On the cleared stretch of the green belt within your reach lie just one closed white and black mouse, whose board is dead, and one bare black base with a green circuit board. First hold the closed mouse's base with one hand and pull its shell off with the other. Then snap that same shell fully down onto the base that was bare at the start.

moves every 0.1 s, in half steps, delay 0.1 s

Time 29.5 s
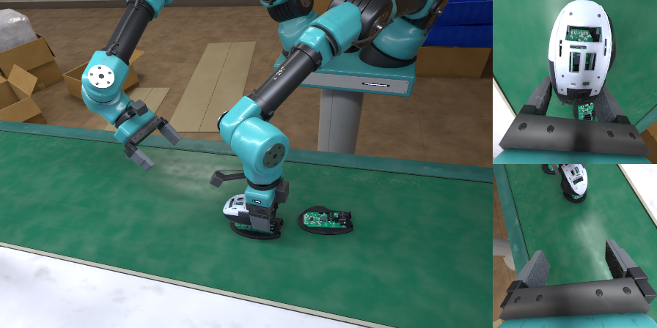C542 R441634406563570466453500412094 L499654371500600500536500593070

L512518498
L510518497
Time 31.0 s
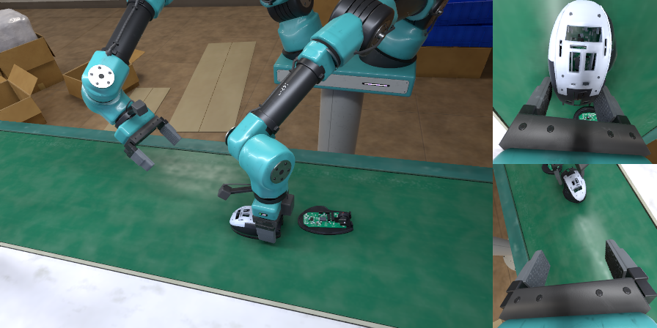C542 R441634406563570466453500412094 L502664370500600500536500593070

L500508500
L500510500
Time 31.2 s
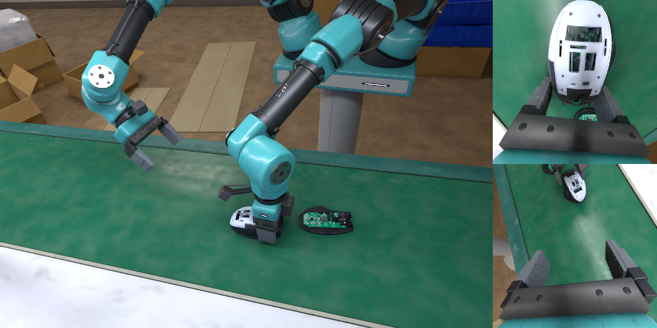C542 R441634406563570466453500412094 L502665370500600500536500593070

L500512500
L500516500
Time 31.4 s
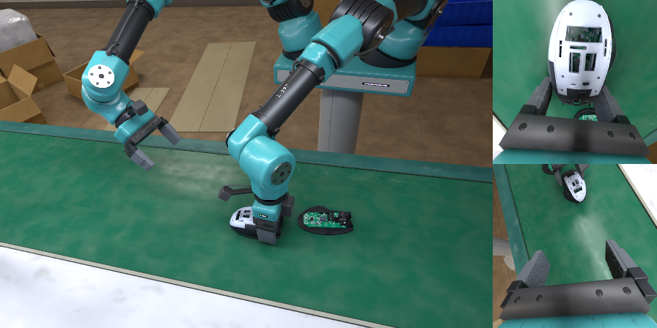C542 R441634406563570466453500412094 L502665370499600500536500593070

L500518500
L500522500
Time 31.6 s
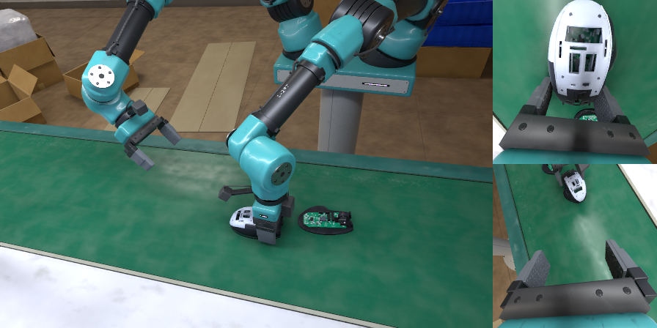C542 R441634406563570466453500412094 L502665370499600500536500593070

L502526500
hold
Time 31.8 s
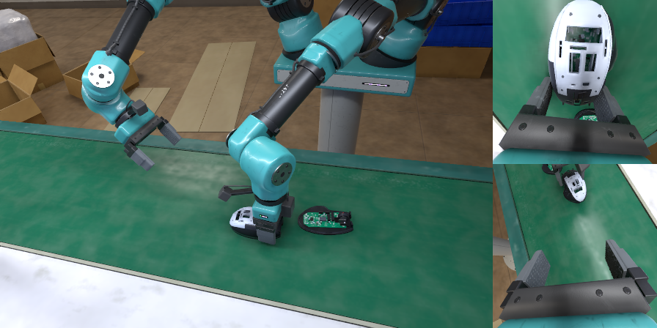C542 R441634406563570466453500412094 L502665370499600500536500593070

hold
L500518500
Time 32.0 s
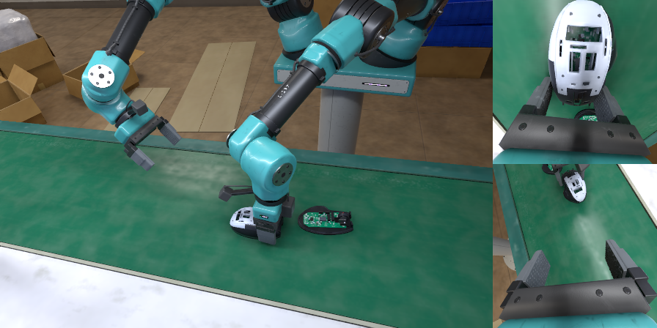C542 R441634406563570466453500412094 L502665370499600501536500593070

L500510500
L500502500
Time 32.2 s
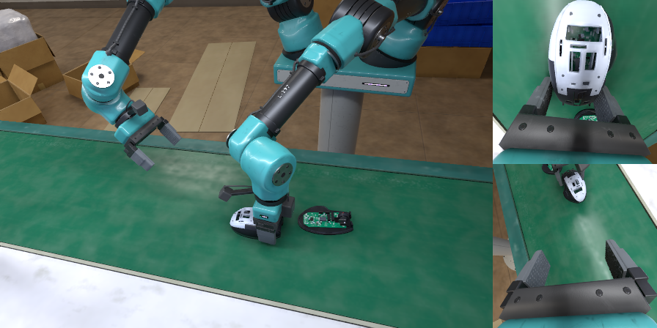C542 R441634406563570466453500412094 L502665370499600501536500593070

L500494500
L500486500
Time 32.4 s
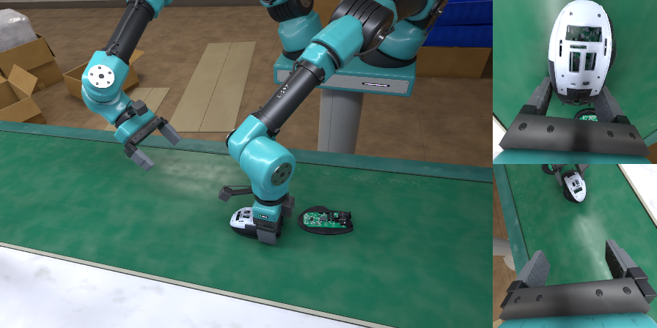C542 R441634406563570466453500412094 L502665370500600500536500593070

L500482500
L500488500
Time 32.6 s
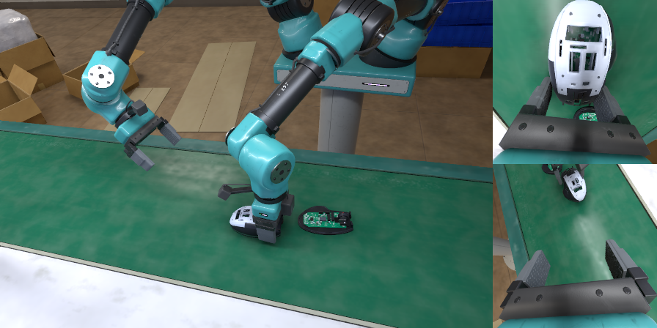C542 R441634406563570466453500412094 L502663370500600500536500593070

hold
hold
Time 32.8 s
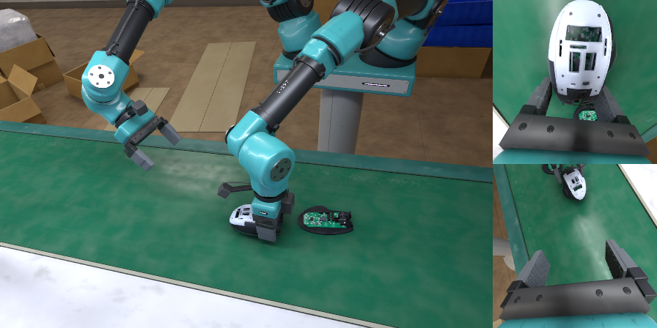C542 R441634406563570466453500412094 L502663370500600500535500593070

hold
L500504500
L500510500
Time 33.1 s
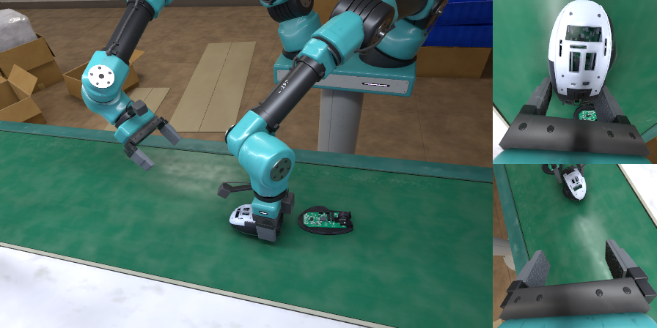C542 R441634406563570466453500412094 L502663370500600500535500593070

L500514500
L500512500500500500520
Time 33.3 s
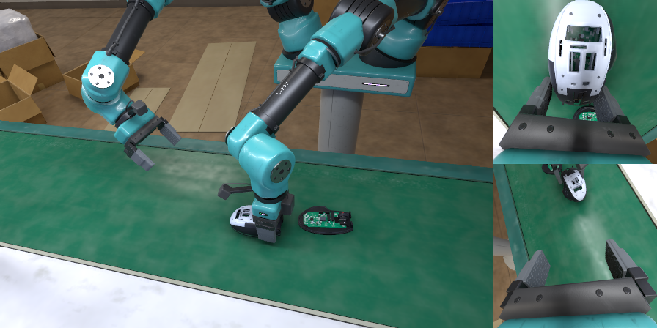C542 R441634406563570466453500412094 L502664370500600500536500593070

L500508500
hold
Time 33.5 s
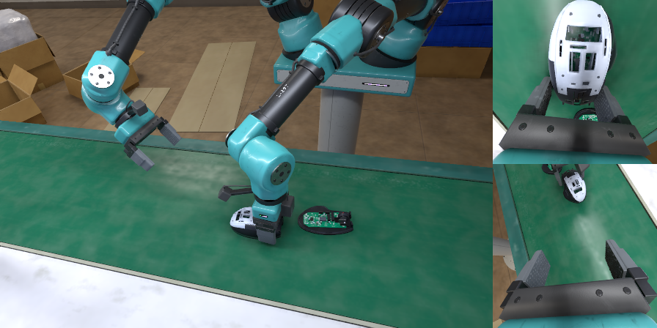C542 R441634406563570466453500412094 L502665370500600500536500593076

hold
hold
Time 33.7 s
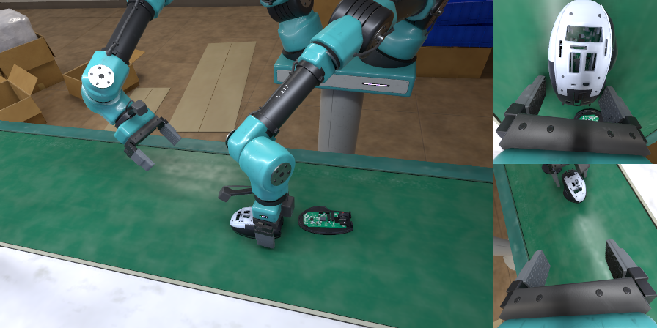C542 R441634406563570466453500412094 L502665370500600500536500593090

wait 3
L500496500
L500478500
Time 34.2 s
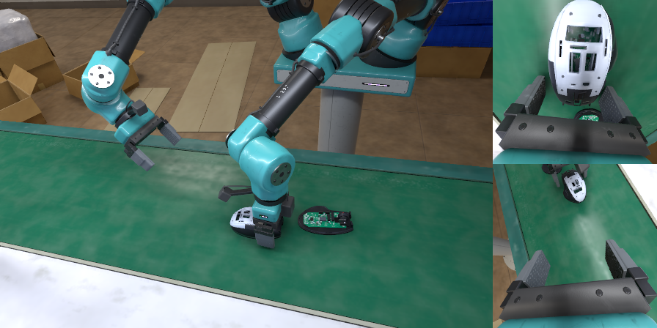C542 R441634406563570466453500412094 L502665370500600500536500593090

L502456500
L512434504
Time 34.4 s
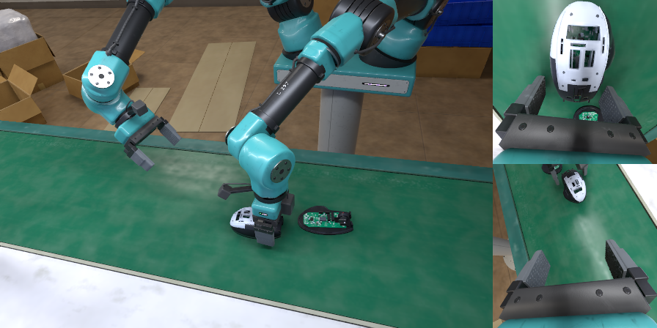C542 R441634406563570466453500412094 L502662370500600500536500593090

L525422509
L543428514
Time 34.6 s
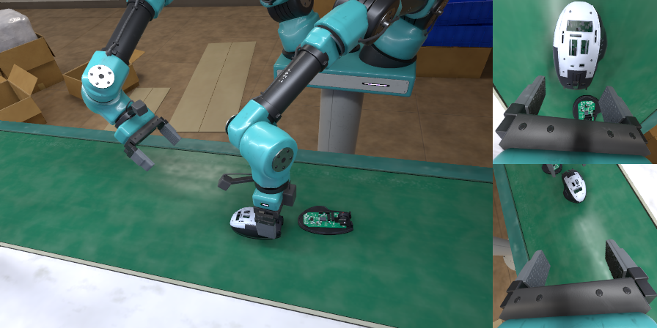C542 R441634406563570466453500412094 L504654371500600500535500593090

L556442518
L564446519
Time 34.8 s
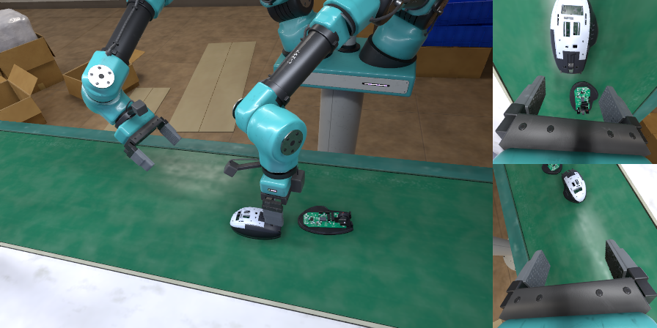C542 R441634406563570466453500412094 L509647372500600500535500594090

L564448519
L564446517
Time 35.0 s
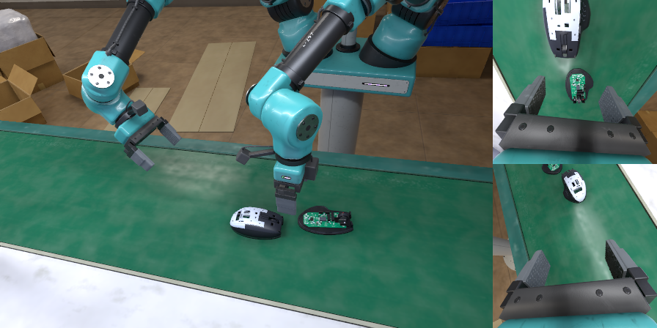C542 R441634406563570466453500412094 L516641375500600500536500593090

L558450516
L537470511
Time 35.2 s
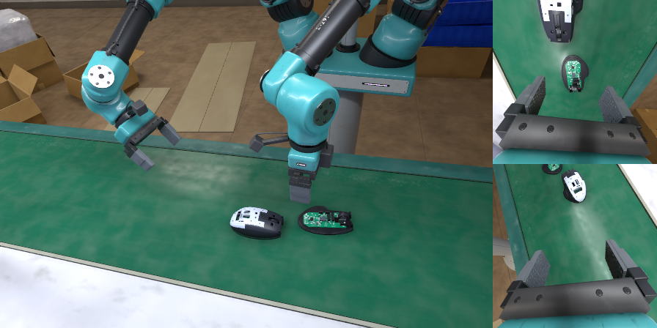C542 R441634406563570466453500412094 L523635376500600500535500593090

L512490504
hold
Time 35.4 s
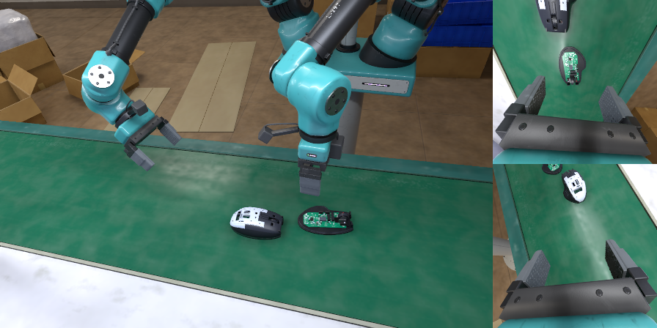C542 R441634406563570466453500412094 L526633377500600500535500593090

hold
hold
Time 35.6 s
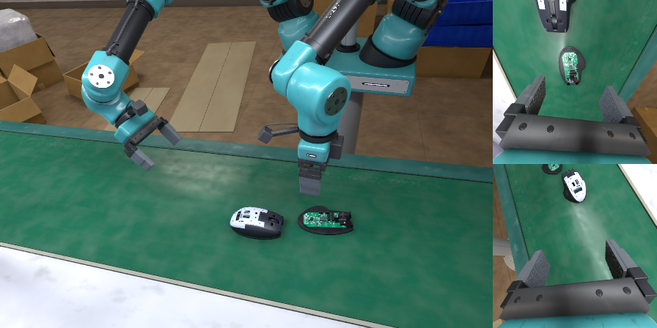C542 R441634406563570466453500412094 L526633377500600500535500593090

L500500500
hold
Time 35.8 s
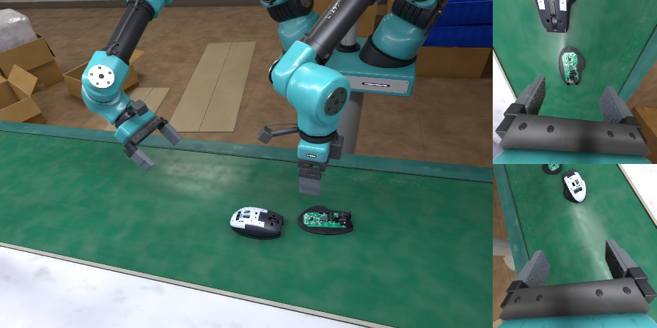C542 R441634406563570466453500412094 L526633377500600500535500593090

hold
hold
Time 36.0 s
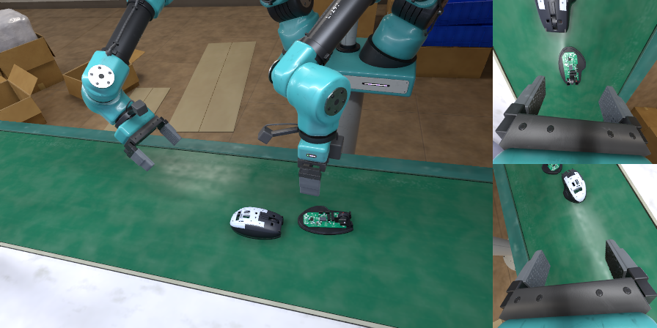C542 R441634406563570466453500412094 L526633377500600500535500593090

hold
hold
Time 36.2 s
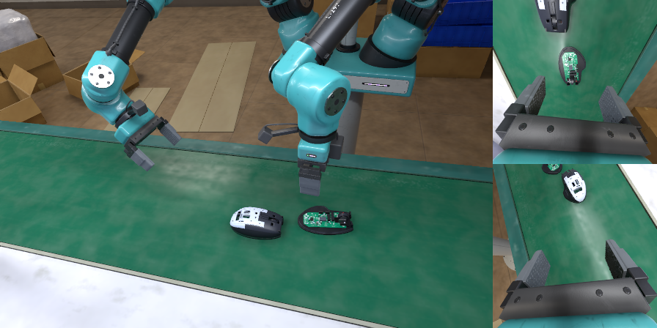C542 R441634406563570466453500412094 L526633377500600500535500593090

done
